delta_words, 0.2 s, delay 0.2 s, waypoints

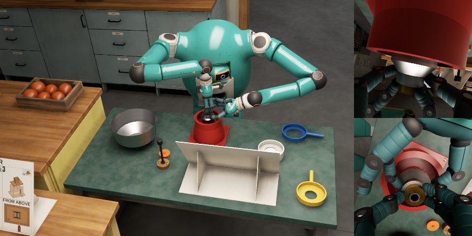R 38 1186 1622, 0 100 -1, 19 -1 -98, 25, tips 0 -20 145, 12 22 147, -12 22 147. L 44 1207 1616, -93 34 11, -6 16 -98, 64, tips 0 26 146, 12 -31 147, -12 -79 144. Base. Camera 2101, -6 60 80, 100 9 0

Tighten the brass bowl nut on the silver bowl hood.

R left 1 near 1 cw 8 close 15t500527486i500476491m500476490 L down 6 near 1 tipright 1 close 15t500493498i500512498m500500500 B500500500
